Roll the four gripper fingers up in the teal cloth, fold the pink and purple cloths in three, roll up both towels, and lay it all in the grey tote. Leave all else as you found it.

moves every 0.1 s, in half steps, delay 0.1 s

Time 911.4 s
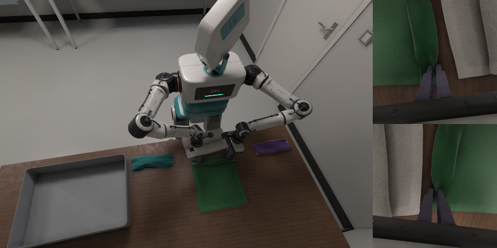C560 R535772340517596476520473406009e463667338 L580772350493598482480516597007e655683380

R497508497498502501500
R496508499 L501504502500500500500
hold
hold
R496500501510500502500 L499494504504498499500
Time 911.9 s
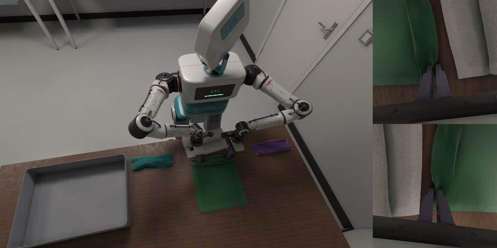C560 R535772340516595474519471406008e464667338 L580772350493598481480517597007e655683380

R495492503517500504500 L499486506508498500500
R495488505521500505500 L499482506510500502495
R496488507523500506500 L500482506512500503500
R498486508523500506500 L500484506514500501500
R498488508523500506500e498492501 L499486506516500502500e497486495
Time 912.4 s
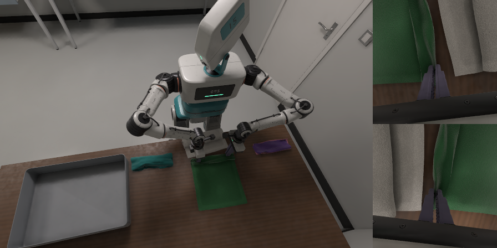C560 R534768342512599493520490403007e462663340 L580768352492599491480507598004e655681380

R498490508526500504500e500498500 L499488506519500505500
R500490508528500505500 L499490506521500505500
R500490508528500505500 L498492508525500506500
R498492508530500505500 L498492508529500507500
R498492508530500505500 L498492508531500508500
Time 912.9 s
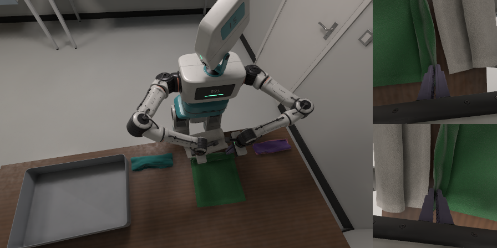C560 R534765344507598518520516403006e462666339 L580765354486598512480485597004e654680379

R498492510530500505500 L498494510533500508500
R498494510532500506500 L498494510533500508500
R498496508532502504500 L498494508531500508500
R498496508532502504500 L500496506531498508500
R498496508532500506500e525530492 L498498508531498508500
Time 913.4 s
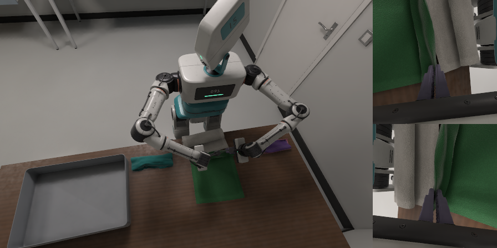C560 R533764346504589546518545412006e465674337 L579763356479589541482455588004e650686376

R499498506532500506500e535530490 L499498506533498508500
R501498504533502506500 L499498504533500508500
R499498504534502504500 L499498504531500508500e466524479
R500500502530502503500 L500498502529498507500
R500500500526502504500 L500500500525498506500
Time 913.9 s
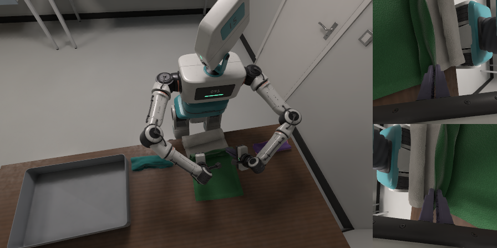C560 R533763347501571571515570430006e474684335 L579763357472571565485430570004e642693371

R500500498522502503500 L500502498521498505500
R502502492518500502500 L501502494517498504500
R501504488514500501500 L503504488514500503500
R504506483512502503500 L505506481512500503500
R505506479510502502500 L504506476510498502500
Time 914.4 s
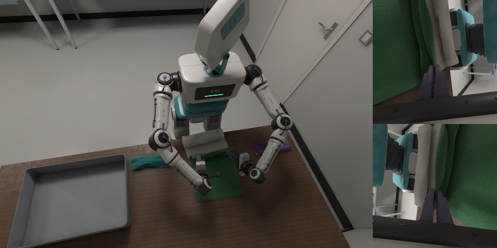C560 R534764344500558581512581442006e483693335 L580763354468558575488419558004e633699367

R506506477506500500500 L504506476508498502500
R504508476504500501500 L506508477506500501500
R503508478504502501500 L505508479
R503508478 L505508481500498500500
R505510481 L503508480
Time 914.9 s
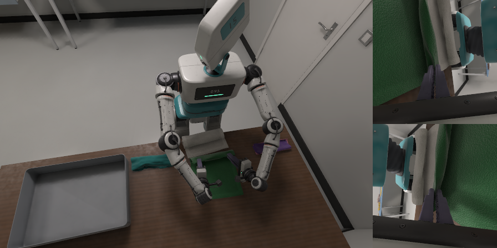C560 R535766338501555584511583446006e494699337 L581765348466555576488417554004e623703364

R505510481499502498500 L503510480500498502500
R503510480499504498500 L503510480498498501500
R503508480497504497500 L504510483498498501500
R503506488 L503506488498498501500
hold
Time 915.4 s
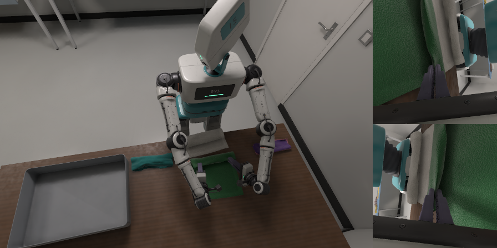C560 R536768333505556583512582444006e502704340 L582768343463556575489418556004e615705363

hold
hold
R500498502 L499500504500500500510
R499498506500500500505 L499498506500500500507
R501496504 L501496504
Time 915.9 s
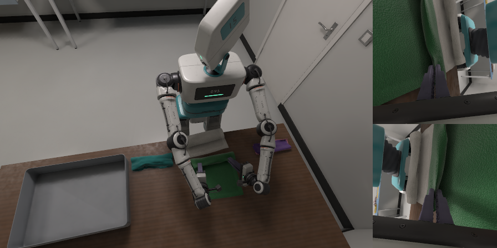C560 R536768334504556583512582444006e500703339 L582768344463556574488418556004e618704363

R500496502500500500511 L501496502502500500513
R500496502 L500496502
R500496500e499488498 L498494501500500500500
R501494496498500500500 L501494496498500500500
R500492492496500499500 L506494493496500499500
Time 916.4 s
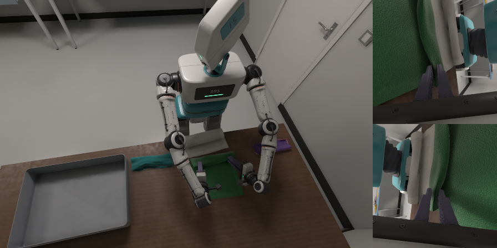C560 R536766334504557582512581443017e498700338 L582766344463556574488418556017e619704363

R497492487492500498500 L507492489492500498500
R498492483488500497500 L506490485488500497500
R500490485488500499500 L505490487486500497500e527472499
R501490488486500499504 L505492489486500497504
R501488494484500496500 L504488493484500496500
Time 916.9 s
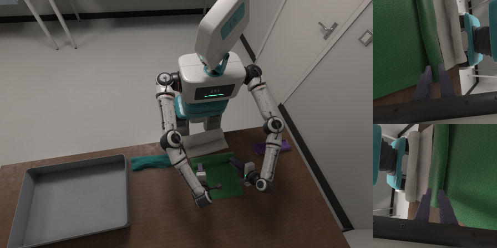C560 R536764330505565576513575435017e492693336 L583764340465565568486425564021e625698364

R500484498482500498507 L501484496483500496503
R502480499478498498500 L498480500479502495500
R504478499476498498503 L496478499477502494503
R504480501474498498500 L498480500475502492500
R503482503472498497503 L496482501473502491503
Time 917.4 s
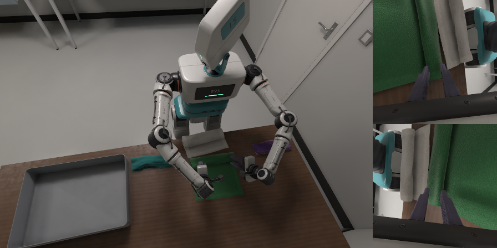C560 R537759330505579560516559421027e479680335 L583759340471579553483441579027e638688368

R503486503472498497500e463446507 L495486503473502491500e536462521
R503492505474498496500e469450509 L497490503475502494500e531464516
R500498506474498498500e471460509 L499498504475502492500
R499502506474498498504 L499502506475502492505
R498502510472498497500 L497504512473502493500
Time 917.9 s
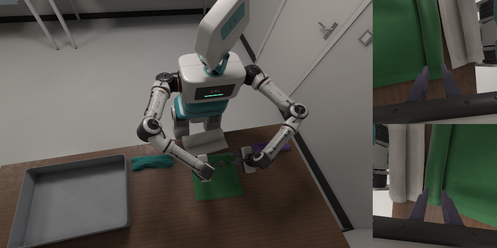C560 R537757331507592538519536409034e470667337 L582757341479592532481464591035e647679373

R497504514472500497503 L499504514473500493500
R498504518472500497500 L498504518473500491500
R495506519472498497500e482460516 L497506522471500491504
R495506521470498497500 L494506523471500491500
R494506523470500497505e488470514 L496506526471500491503
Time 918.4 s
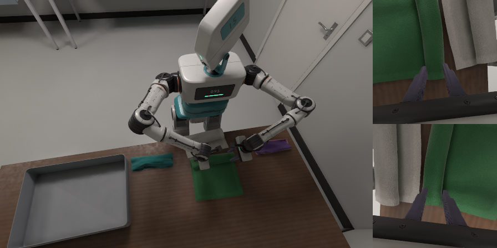C560 R536759336510599510521508402037e464657341 L581758346487599505479492598039e653674379

R494508525470500497500e485482509 L495510530471500491500
R494510525470500495500e493496504 L493510527471500493500
R498506516482502498500e494498500 L496506517483500496500
R501502504494502499500
hold
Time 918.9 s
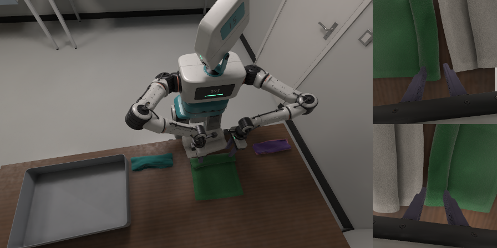C560 R535760341513599490520487403042e463655342 L580760352493599486479512597042e654672381

hold
R503512505496500499500 L499512498
R506524508492500498500 L499524496500502500503
R505528505492500500500 L499530496e494510492
R503526503492500500500e511524488 L499530496
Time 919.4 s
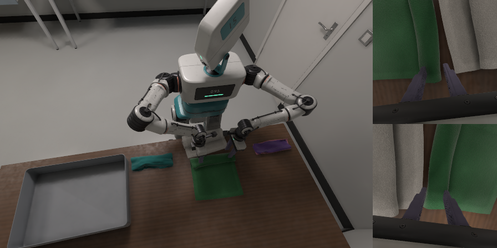C560 R536764342513598486520483403042e465657341 L580765351493599487480512597042e653674379

R501530502 L499530496
R502532499499500498497 L500532498498500500500
R500528498 L500528498498500501497
R500520498e495526495 L500522498
R500512498
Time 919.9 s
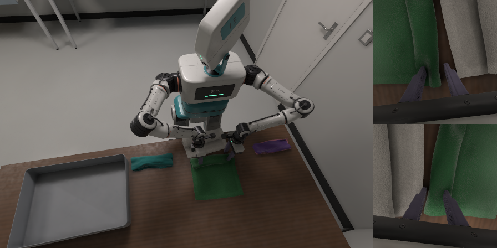C560 R537772342514598483520481404042e466664338 L580772350492599485480513597045e653678378

R500506498500500500493
R500504500498500500500
R500504502498500500493 L500504502500500500489
R498504501496500501500 L500504502496500499500
R498504501494500500495 L499504504496500499493
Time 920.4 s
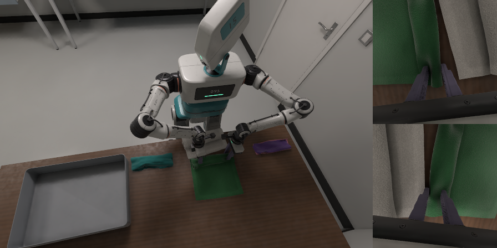C560 R537772342515597480520478405029e466665338 L580772350492598483480515597032e653678378

R498504501492500498500 L499504504496500499500
R498504501490500498493 L501504504495500497494
R498504500488500499500 L501502504495500497500
R498504500486500499494 L501504502492500498493
R498504500484500498500 L502504500490500498500
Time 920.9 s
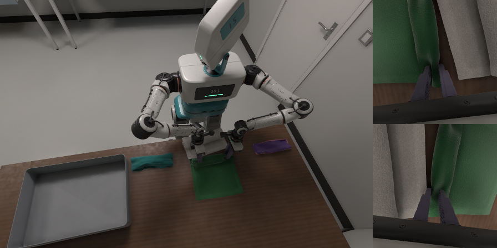C560 R537772342517594470519467407016e467667337 L580772350494597476481522596017e652679378

R499504498484500498492 L500502500490500498492
R499504498488500497500 L500502500492500498500
R497504497490500498495 L500504500494498499493
R497504497492500500495 L500504500496500499493
R497506497496502501500 L502504500498500500494
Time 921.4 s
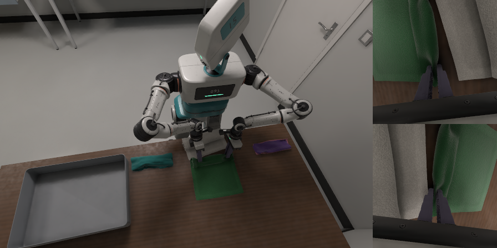C560 R537771342520589460519456412009e469670337 L580772350496595469481530594011e652680377

L502504500500500500494
L502504500500500500495
R496508499500500502500
hold
hold
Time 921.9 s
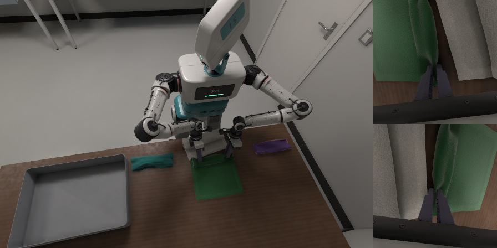C560 R537771342520589458518455413009e470671336 L580772350496595468481531593011e652680378

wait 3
R496500499507500504500 L501496502506498500500
R496490501516500504500 L501486504512498501500
R495486503519502505500 L500484506516500504500
R497486503519500505500e489464510 L499482504516500504500e503476505
R499486504521500505500 L501484504516500502500
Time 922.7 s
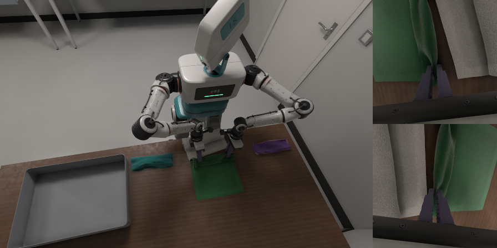C560 R536769342517593468519465408008e467664338 L580769351494597476480522595010e653676379

R497488503521500505500 L499488504516500502500
R497490503523500506500 L499490506519500505500
R499492504524500504500 L500490506521502505500
R499492504526500504500 L500492506523502506500
R497494505530500505500 L499494506526500504500
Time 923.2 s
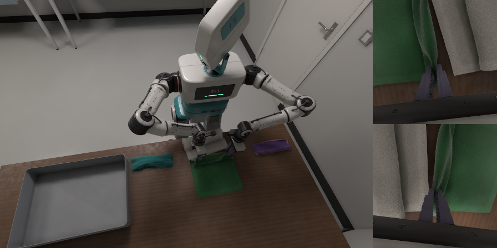C560 R536766343513598488520486403007e464660340 L580766352490599494480504598010e654675379

R499494506532502506500 L500494506528500505500
R499494506532500506500 L500494506529500507500
R499494506530500505500 L500494506531500508500
R497496505530500505500 L499496506530500505500
R497496503530500505500 L499496506528498505500
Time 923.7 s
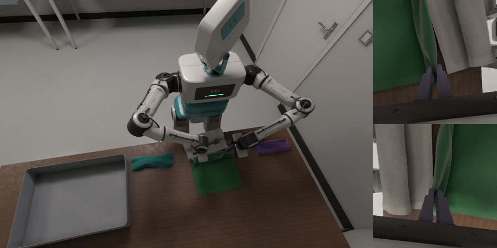C560 R536764345509598517520515403007e463666339 L579764354484597521481477595010e651678377

R499496504530500505500e517524492 L499496504527498507500e487514486
R499498504530500505500 L499496504527500507500
R499498504530500505500 L501496504525500506500
R499498504530502505500 L499498504525500506500
R499500504529502507500 L499498504525498506500
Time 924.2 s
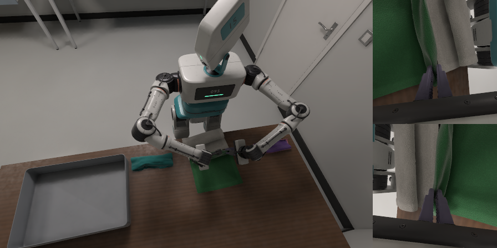C560 R536763346504590544519542411007e467674336 L579763355478587543482453586009e647683373

R497500503532500506500 L501500504527498507500
R499500504530500505500 L501500502525500506500
R500500502528502505500e534528494 L500500502523500506500
R500500500526502504500 L500500500521500505500
R500500498524500504500 L502500499521498505500
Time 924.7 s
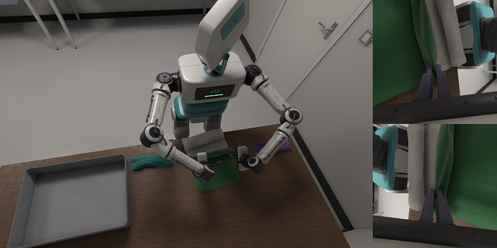C560 R536762346501574567515566426006e476683335 L579762356472573562485433573009e641690370

R499502496520502503500 L502500499519498505500
R500502492518502502500 L502502492516498504500
R501504488516502502500 L503502488514498503500
R502506482514502501500 L504504483513498505500
R503506478512502501500 L506506477511498505500
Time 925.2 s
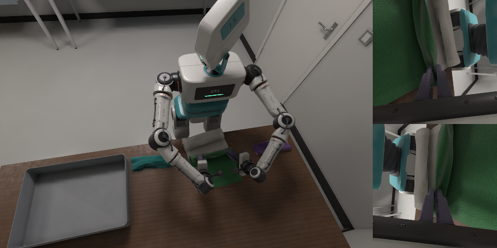C560 R536763344501561579513578439006e484692335 L579763353467561572487422561009e633697367

R504506476508502500500 L506508475510498502500
R503508478506502500500 L506508475506498501500
R503508480 L506508477
R503508480498500500500 L506508477
R503508480496502499500 L506508477498500501500
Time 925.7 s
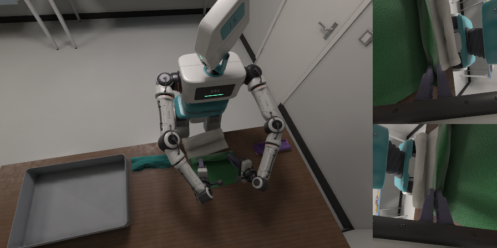C560 R538765338503556583512582444006e493698337 L581765346465556575488418556009e622701364

R503510480496502499500 L505508479496498501500
R503510480494502499500 L505508481494496500500
R502508482492502498500 L505508481494496500500
R501504488 L503506486
R500502494 L501502496498500500500
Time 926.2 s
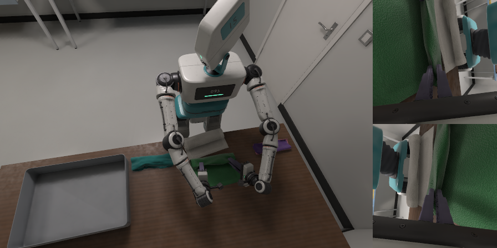C560 R539767333506560580512579440006e496700338 L582767341462559571487421559009e618702363

R500502498500500500500
R500500500
R498500501500500500505 L502500500500500500507
R498500501 L501500502
R499498504500500500508 L501498504500500500510
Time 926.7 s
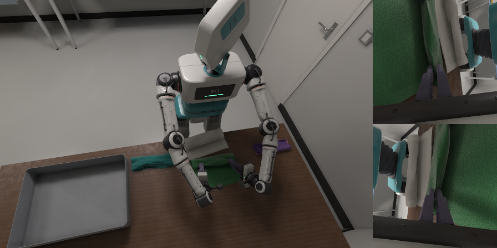C560 R538767333506560580513579440006e496700338 L582767341462560571488421560009e619702363

R499496504 L501496504500500500505
R499496504500500500507 L499494504500500500512
R500494502 L498494501
R502494500 L498494500
R501494496498500500500 L501494496498500500500e501488496
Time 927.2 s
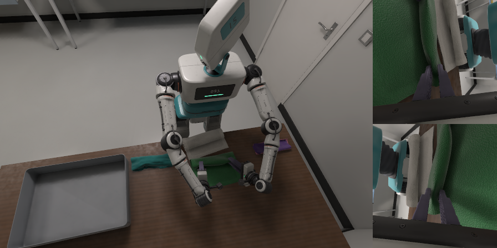C560 R538766333506560580512579440021e494698337 L582766341462560571487421560019e622701363

R500494492494500499500 L504494493496500499500
R499492487492500498500 L507492489492500498500
R498490485490500498500e481474495 L507490487490500499500
R499490487486500497500e476464490 L507490487488500499500
R499490489486500499503e468468494 L504490491486500497503
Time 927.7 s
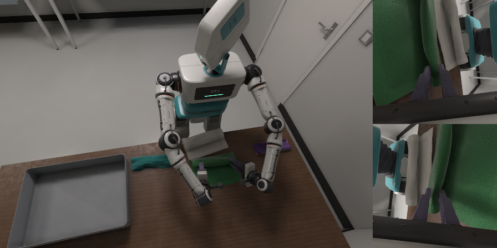C560 R538764331507565575514574434021e490692335 L583764339463565567487425565021e626696364

R500486492484500498500e467466494 L501486494484500496500
R501484496482500498506 L501484496483502494506
R500480498480498497500 L500480500481502493500
R500478500480496499508 L497480503479502493500
R500478500477496500500 L499478504477502492500
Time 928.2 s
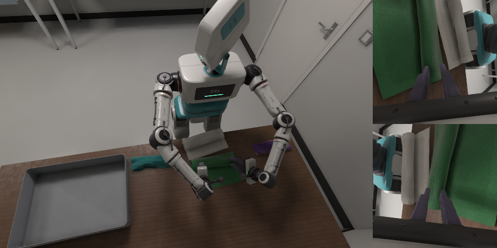C560 R538760329508577563516562423029e480682335 L583759338468577555484438577027e637687367

R501482502475498500503 L499480506477504492505e535458517
R500486502474498498500 L499486506478504490500e529460518
R500492502474498498500 L499494506478502490500e525464517
R499498504475498500500 L499498506475502492500
R499502506475498500504 L498502508475502492505
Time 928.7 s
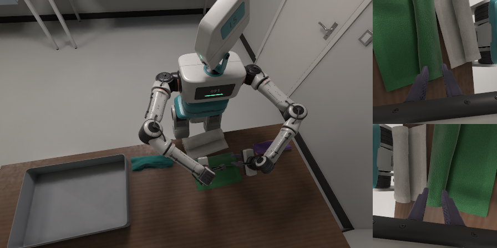C560 R538756330507590543518541411032e471670336 L583756340477590537481458589032e645677372

R496504507474498498500e474462512 L497502512475500492500
R497504512472498495503e474460514 L497504514475500492500
R496504517472500497500e474466514 L498504516473502491500
R495506519472500497500e476466515 L498506518471502491504
R497506522470500497500 L495508519471500493500
